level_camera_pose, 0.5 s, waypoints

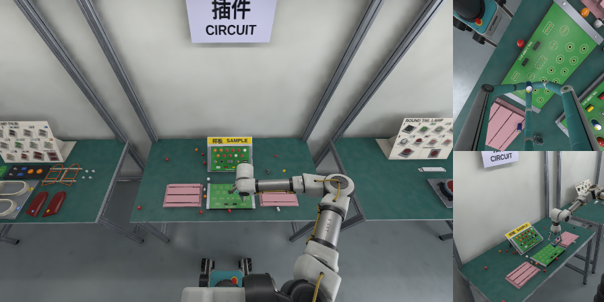R 85 1037 428, 1 100 5, -10 -5 99, 11, tips 0 -11 198, 11 7 199, -9 6 199. Base. Camera 1882, 0 81 58, 100 0 0
R521759357501600505490495599011t500500500i500500500m500500500 B500500500

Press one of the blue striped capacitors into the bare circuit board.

R519763357500600507490493599045t500529487i460474475m539476476
